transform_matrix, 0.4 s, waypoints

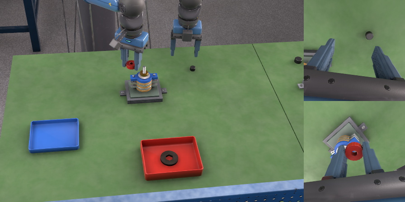R 436 -198 144, 0 0 -100, -85 -53 0, 33. L 434 35 90, 0 0 -100, 61 79 -1, 74. Base. Camera 1344 -830 1059, -56 45 -70, 60 80 4
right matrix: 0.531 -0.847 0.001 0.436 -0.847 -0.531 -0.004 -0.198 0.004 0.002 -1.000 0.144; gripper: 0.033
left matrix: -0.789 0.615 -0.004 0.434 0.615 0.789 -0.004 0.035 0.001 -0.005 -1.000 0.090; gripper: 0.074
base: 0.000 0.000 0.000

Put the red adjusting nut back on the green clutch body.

right matrix: 0.966 -0.258 0.000 0.447 -0.258 -0.966 0.002 -0.161 0.000 -0.002 -1.000 0.141; gripper: 0.000
left matrix: -0.940 0.342 -0.006 0.430 0.342 0.940 -0.003 0.076 0.004 -0.005 -1.000 0.068
